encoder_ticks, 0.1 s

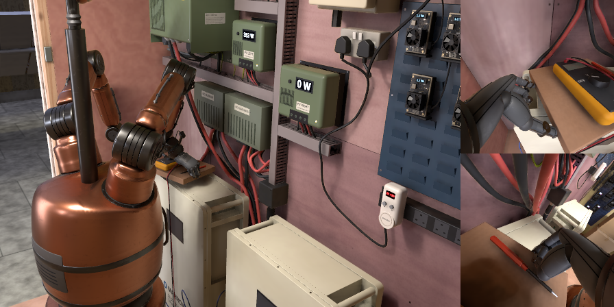R joints -29 67 6 103 103 -67 17, 445 0 44, 40 3 -92, 0 -100 -3, 0, tips 17 37 67, 14 43 105, 5 36 62, -8 34 56. L joints 31 48 -7 114 -84 -43 69, 451 221 42, 0 -73 -68, -100 -4 4, 61, tips 6 10 101, 12 -90 103, 5 -37 63, -9 -34 56. Torso joints 74. Camera -716 -1110 754, 72 59 -36, 64 -77 2
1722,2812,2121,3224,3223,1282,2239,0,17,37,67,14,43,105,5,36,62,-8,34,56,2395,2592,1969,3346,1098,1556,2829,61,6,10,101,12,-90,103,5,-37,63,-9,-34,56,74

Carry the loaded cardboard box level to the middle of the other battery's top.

1724,2788,2126,3274,3246,1285,2300,0,17,37,67,21,13,88,5,36,62,-8,34,56,2367,2599,1980,3358,1064,1561,2830,46,16,6,103,19,-79,107,5,-36,63,-9,-33,56,75
